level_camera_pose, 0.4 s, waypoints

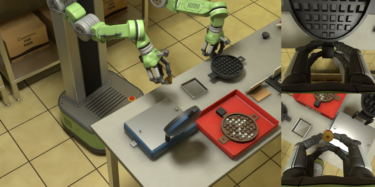R 98 1212 1209, 47 85 -24, -40 -3 -92, 22, tips 19 -19 146, 18 19 146, -18 6 142, -18 -5 142. L 353 1339 1509, 2 100 -3, -79 -1 -61, 17, tips 19 16 145, 18 -17 145, -18 -21 146, -18 20 145. Base. Camera 1390, 0 73 68, 100 0 0
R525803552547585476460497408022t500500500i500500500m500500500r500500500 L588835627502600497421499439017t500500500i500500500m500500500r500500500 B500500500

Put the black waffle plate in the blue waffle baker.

R525803552548585476460497408007t500519493i503475489m500490495r500511495 L581820624503600496423500436002t500470482i500542472m500546470r500454469
